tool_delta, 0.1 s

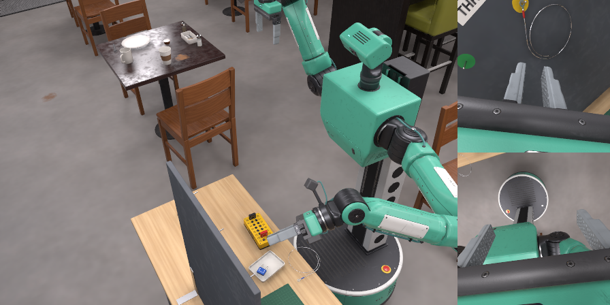R 94 630 1353, 0 100 0, -42 0 91, 110. L 54 840 631, -93 33 -18, 10 68 72, 22. Base. Camera 1363, -4 65 76, 100 7 0

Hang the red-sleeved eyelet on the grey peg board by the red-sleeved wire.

R500500500500500500500 L495508481500500500500 B500500500
